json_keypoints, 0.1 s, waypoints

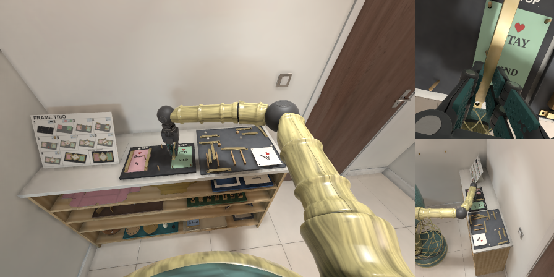R 778 80 101, 0 0 -100, -9 -100 0, 15. Base. Head -9 40. Camera 134 -13 720, 75 -11 -65, -15 -99 0
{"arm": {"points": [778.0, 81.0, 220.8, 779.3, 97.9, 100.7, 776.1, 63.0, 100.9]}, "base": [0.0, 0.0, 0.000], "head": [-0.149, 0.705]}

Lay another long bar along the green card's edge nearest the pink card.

{"arm": {"points": [769.4, 91.9, 200.8, 770.1, 101.8, 80.8, 768.5, 81.8, 80.8]}, "base": [0.0, 0.0, 0.001], "head": [-0.132, 0.702]}
